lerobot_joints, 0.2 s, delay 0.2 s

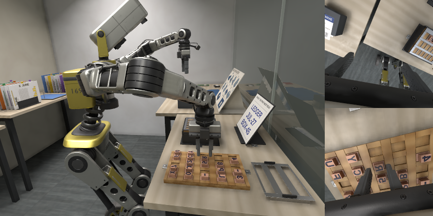R joints 101 51 -121 103 -88 67 -27, 436 -255 809, 0 0 -100, 97 -23 0, 33. L joints 125 51 -106 91 112 -102 40, 447 276 1067, 0 0 -100, 0 -100 0, 110. Torso joints 343. Base. Camera 274 -892 1183, 2 96 -28, 100 -3 -5
{"right_j1.pos": 101.5, "right_j2.pos": 51.4, "right_j3.pos": -120.5, "right_j4.pos": 103.4, "right_j5.pos": -88.0, "right_j6.pos": 67.4, "right_j7.pos": -27.2, "right_grip.pos": 30, "left_j1.pos": 125.4, "left_j2.pos": 50.8, "left_j3.pos": -105.8, "left_j4.pos": 91.2, "left_j5.pos": 112.3, "left_j6.pos": -101.6, "left_j7.pos": 39.7, "left_grip.pos": 100, "t1.pos": 343.5, "forward.pos": 0.0, "left.pos": 0.0, "turn_left.pos": 0.0}

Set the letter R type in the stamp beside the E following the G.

{"right_j1.pos": 100.1, "right_j2.pos": 50.2, "right_j3.pos": -122.6, "right_j4.pos": 102.2, "right_j5.pos": -88.9, "right_j6.pos": 64.4, "right_j7.pos": -26.9, "right_grip.pos": 30, "left_j1.pos": 125.3, "left_j2.pos": 50.9, "left_j3.pos": -105.9, "left_j4.pos": 91.5, "left_j5.pos": 112.1, "left_j6.pos": -101.4, "left_j7.pos": 39.7, "left_grip.pos": 100, "t1.pos": 345.5, "forward.pos": -0.2, "left.pos": 0.0, "turn_left.pos": 0.0}
